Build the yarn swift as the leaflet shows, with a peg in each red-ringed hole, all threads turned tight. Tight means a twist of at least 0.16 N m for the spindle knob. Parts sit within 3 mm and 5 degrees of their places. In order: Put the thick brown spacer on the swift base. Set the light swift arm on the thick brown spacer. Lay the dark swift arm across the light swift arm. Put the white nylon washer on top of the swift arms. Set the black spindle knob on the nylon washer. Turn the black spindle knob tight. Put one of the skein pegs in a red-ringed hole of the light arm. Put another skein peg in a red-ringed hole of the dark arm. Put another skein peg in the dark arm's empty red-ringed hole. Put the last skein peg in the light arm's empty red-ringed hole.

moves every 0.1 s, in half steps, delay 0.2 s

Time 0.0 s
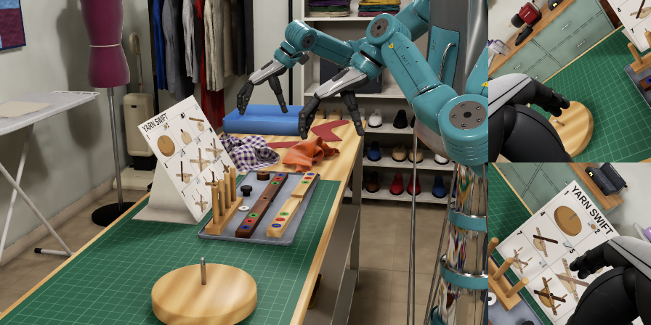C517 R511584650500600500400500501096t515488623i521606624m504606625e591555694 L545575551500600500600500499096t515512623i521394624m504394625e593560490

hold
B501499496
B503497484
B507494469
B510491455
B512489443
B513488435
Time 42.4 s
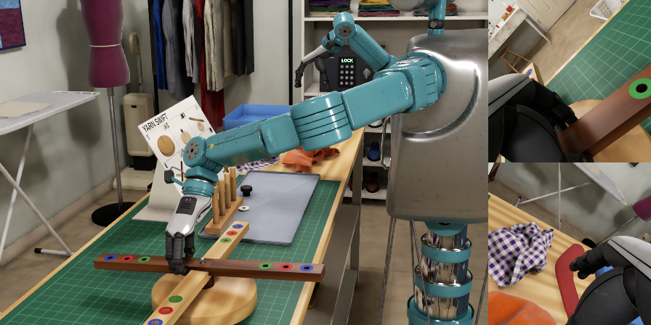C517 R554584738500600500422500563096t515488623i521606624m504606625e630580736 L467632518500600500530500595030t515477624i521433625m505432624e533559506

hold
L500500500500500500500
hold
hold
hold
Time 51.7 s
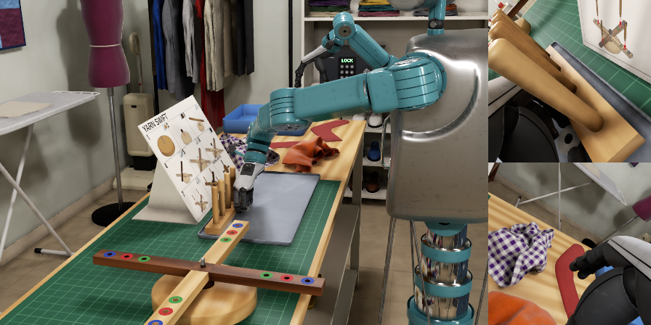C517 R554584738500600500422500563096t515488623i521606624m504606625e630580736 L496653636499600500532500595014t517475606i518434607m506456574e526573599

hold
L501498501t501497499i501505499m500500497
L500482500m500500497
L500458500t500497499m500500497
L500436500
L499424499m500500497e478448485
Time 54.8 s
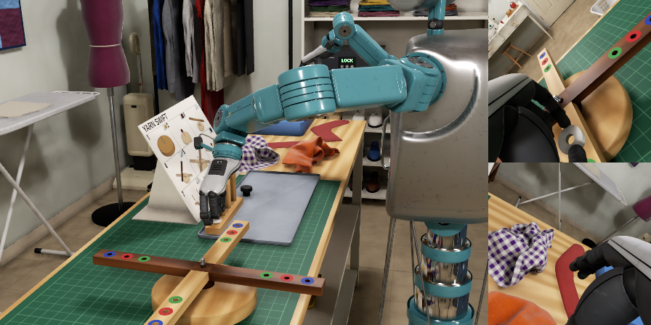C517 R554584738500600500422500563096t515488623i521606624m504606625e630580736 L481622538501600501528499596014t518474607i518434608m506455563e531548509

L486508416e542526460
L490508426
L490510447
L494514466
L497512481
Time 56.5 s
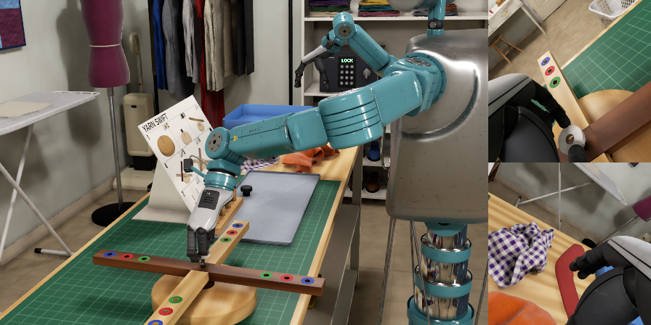C517 R554584738500600500422500563096t515488623i521606624m504606625e630580736 L477628515493599511528492596014t518474607i518434608m506455563e546555496

L500518500
L500518500
L500516500
L500512500t498497498
L500510500
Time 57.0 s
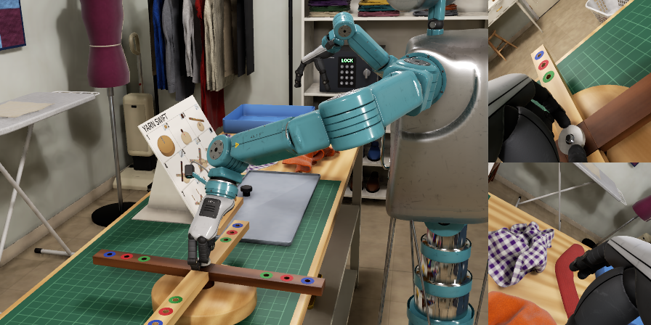C517 R554584738500600500422500563096t515488623i521606624m504606625e630580736 L477632515493599512528491596014t518474607i518434608m506455563e545555497

hold
hold
L501500499t500498499i501504499
L501496499t500499500i500501500
L500486500t500501500i500499500
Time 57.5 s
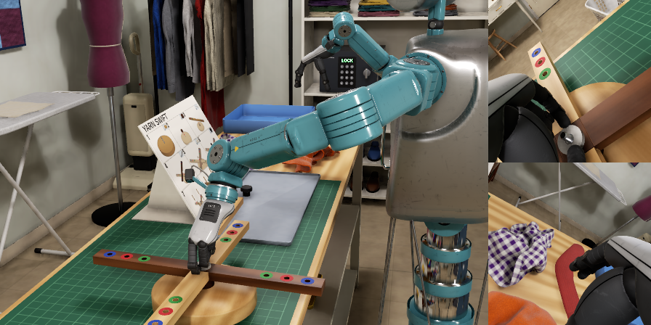C517 R554584738500600500422500563096t515488623i521606624m504606625e630580736 L477633515493599512528491596014t517474607i518434608m506455563e544555497

L499476501t500502500
L500462503t500503500i500497500
L501454501t499504500i499495500m500500502
L500456500t498508501i498491500m500501506
L500464500t499509501i498490501m500502507
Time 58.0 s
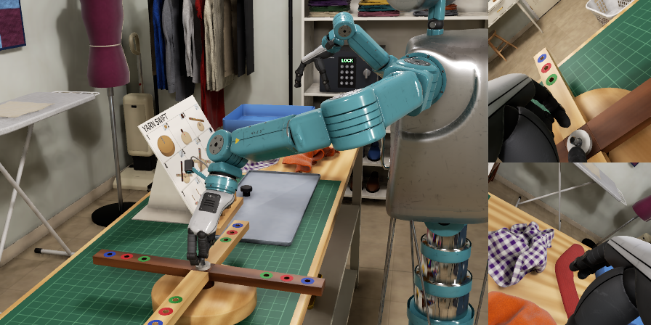C517 R554584738500600500422500563096t515488623i521606624m504606625e630580736 L477626515493599512528491596019t517477607i518431608m506455563e547555495

L500478500m500501507
Lm500500506
hold
hold
Lt500500502i500498502m500500502
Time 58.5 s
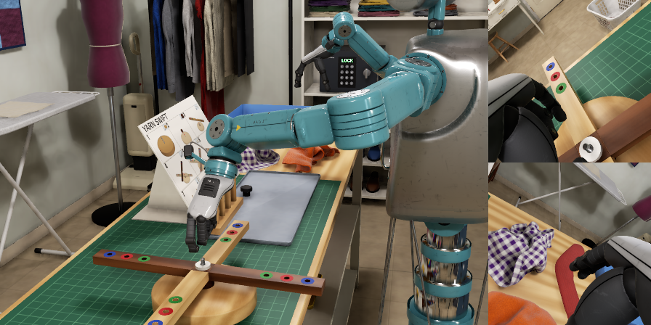C517 R554584738500600500422500563096t515488623i521606624m504606625e630580736 L477621515493599512528491596032t516486608i516421609m506457573e548555495

Lt501504508i501493509m499499512
Lt503513514i502483515m499490532
Lt499521513i506478512m499462547
Lt498520507i506486506m501441537
Lt499512501i503496501m501456518
Lt500505499i503497499m501474501
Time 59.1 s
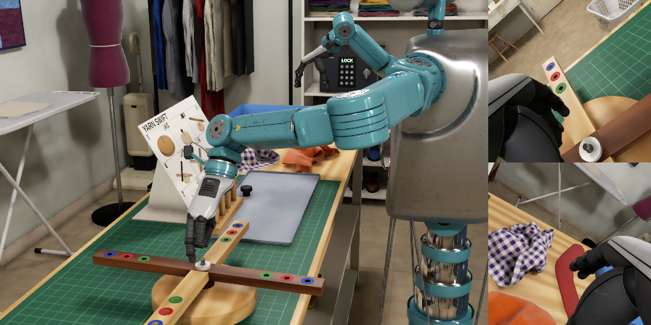C517 R554584738500600500422500563096t515488623i521606624m504606625e630580736 L477621515493599512528491596071t516503624i519398625m505435617e548555495

Lt500503499m501488499
Li502497499
Lt499497501i501502501m500502500
L500492506t500488501i500511501m500511500
L501480513t500483501i500515501m500513500
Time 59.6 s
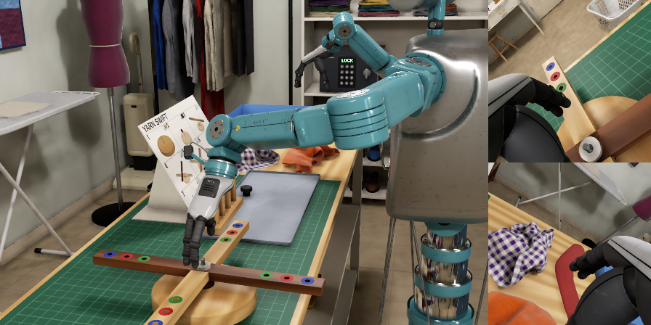C517 R554584738500600500422500563096t515488623i521606624m504606625e630580736 L477621515493599512528491596096t515512623i524394624m507395625e548555495

L504476534i500512500m500513500
L508480557499502499500t500489500i500510500m500512500
L511486581499506499500i500505500m500505500
L514490597499512499500t500495500i500505500m500505500
L514494606499516499500t500499500i501500500m500501500
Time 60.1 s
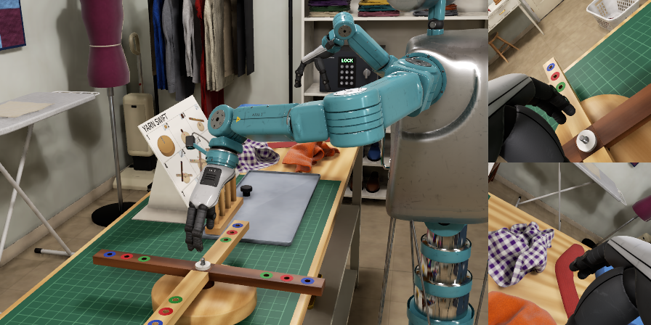C517 R554584738500600500422500563096t515488623i521606624m504606625e630580736 L478616524493599511529491595064t515492624i523413626m507414625e543553498

L514496608499518499500t500495500i500502500m500503500e445478546
L515498610499518499500t500499500i500503500
L515496610497520500500t500497500i500502500m500502500
L516498609496520498500t500502500i500501500
L515496610497520497500
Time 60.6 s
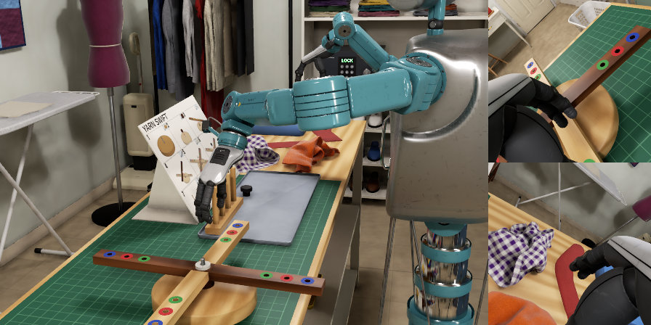C517 R554584738500600500422500563096t515488623i521606624m504606625e630580736 L482615552496599510542493590056t515488624i524416625m506417625e529549511

L515496610499518499500e452486578
L515498610499518499500e455486585
L514498608499520499500m500499500e461488591
L514498608499520499500
L515496610497520500500
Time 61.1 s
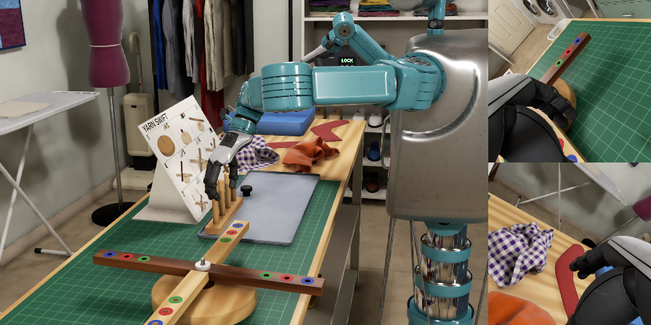C517 R554584738500600500422500563096t515488623i521606624m504606625e630580736 L487614581498600507558495582057t515489624i524417625m506418625e517546533

L515496610497520500500
L516498609497520500500e486498596
L515496610500520500500e494492599
L515496610499520501500
L515496610497520500500
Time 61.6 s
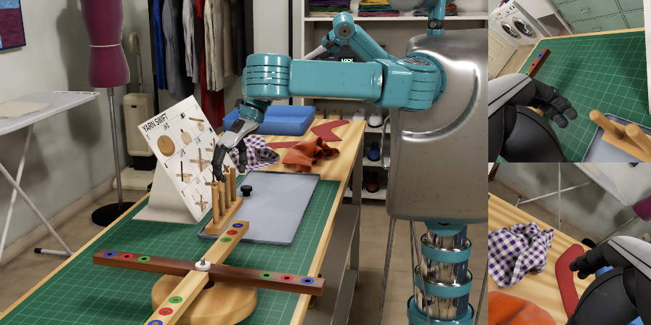C517 R554584738500600500422500563096t515488623i521606624m504606625e630580736 L491614610500600505572497570057t515489624i524417625m506417625e512545559

L515500607497518500500
L514498608499518501500
L515500601499518501500
L515502592500518500500e526504581
L511512581500516500500
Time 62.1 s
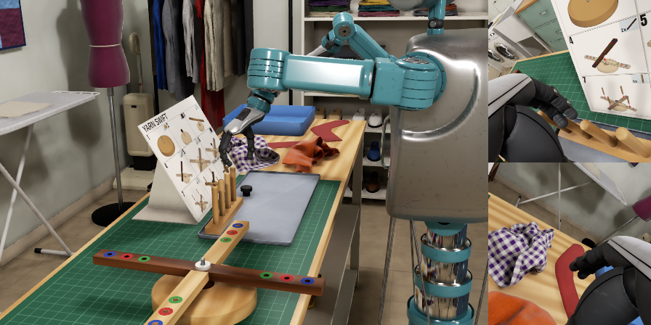C517 R554584738500600500422500563096t515488623i521606624m504606625e630580736 L495613639500600502583499556057t515489624i524417625m506417625e516547584

L509522573499514501500
L509538561499514501500
L508550551499514501500
L505562539501512501500
L503572527501508501500e519562521
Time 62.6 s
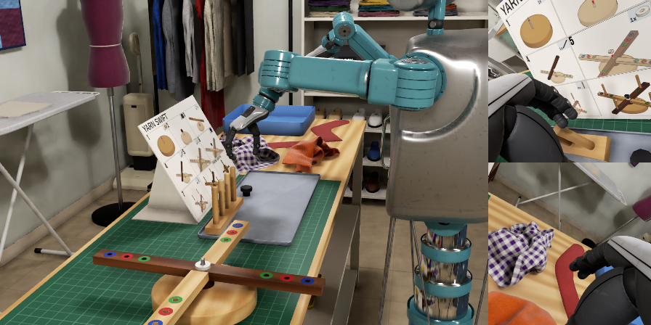C517 R554584738500600500422500563096t515488623i521606624m504606625e630580736 L497617657501600500589499546057t515489624i524417625m506417625e522551598

L502574514500506500500e515574511
L501568507e515572505
L500554503e513558499
L500540500e511544498
L499524499e506526498
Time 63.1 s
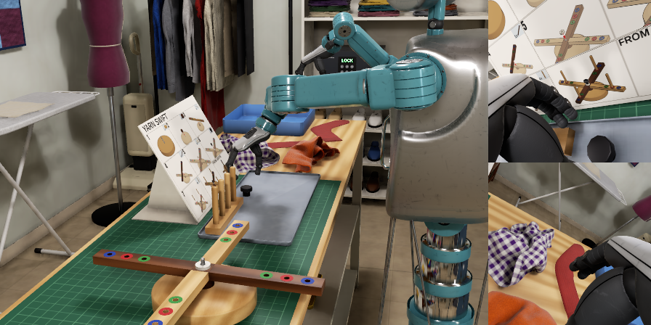C517 R554584738500600500422500563096t515488623i521606624m504606625e630580736 L498637664501600499592500539057t515489624i524417625m506417625e528570604

hold
hold
L500498500
Lt500499500i500501500m500501500
L500508500t500493500i500507500m500507500
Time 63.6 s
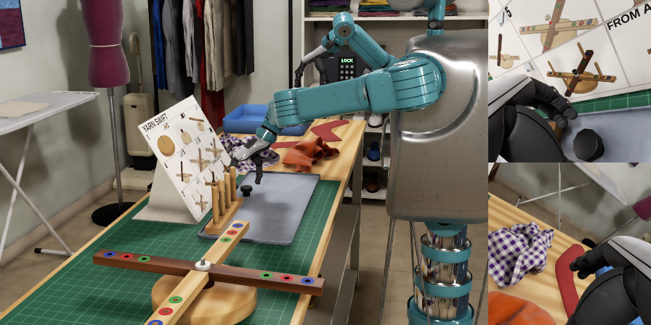C517 R554584738500600500422500563096t515488623i521606624m504606625e630580736 L498641664500600500592500539057t515489624i524417625m506417625e529573604

L501518501501500501500t500488500i500512500m500512500
L501524501t500488500i500512500m500512500e511524501
L500524500t500490500i500512500m500512500e511526501
L500516500t500491500i500506500m500505500e508516500
Lt500502500i500501500m500505500
Lt500498499i499502499m500501499
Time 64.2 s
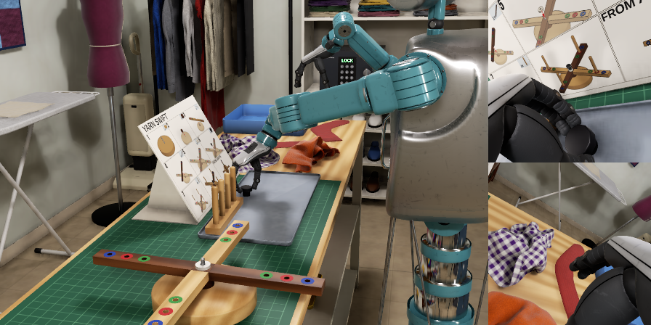C517 R554584738500600500422500563096t515488623i521606624m504606625e630580736 L498646664500600500592500539030t515477625i524431626m506432625e531577604

Lt501493498i499505499m500503499
Lt501487497i499506498m500503498
L501490499
L500472500i499507499m500505499
L497448500
